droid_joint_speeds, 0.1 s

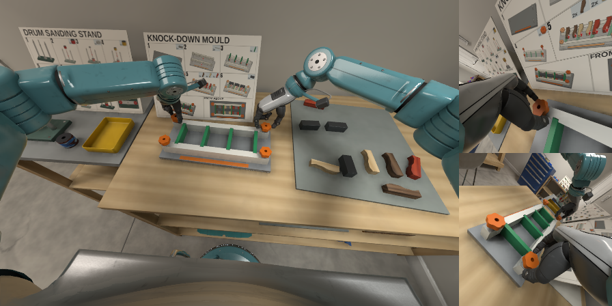R joints 94 29 -88 72 116 -66 -59, 560 -96 900, -1 0 -100, -7 100 0, 24, tips 15 19 125, 15 74 126, 6 44 74. L joints 98 36 -96 97 53 -96 111, 582 236 901, 0 0 -100, -65 -76 0, 24, tips 15 -19 124, 16 -74 125, 6 -43 74. Torso joints 247. Base. Camera 164 5 1290, 57 4 -82, 7 -100 0

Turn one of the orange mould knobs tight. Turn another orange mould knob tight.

[0.06, -0.90, 0.02, -1.55, 0.17, -1.45, -2.06, 0.74, 0.000, 0.000, 0.000, 0.000, 0.000, 0.000, 0.000, 0.000, 0.000, 0.12, -0.64, -0.17, -1.06, 0.79, -0.63, 1.33, 0.75, 0.000, 0.000, 0.000, 0.000, 0.000, 0.000, 0.000, 0.000, 0.000, -0.001, 0.000, 0.000, 0.00]
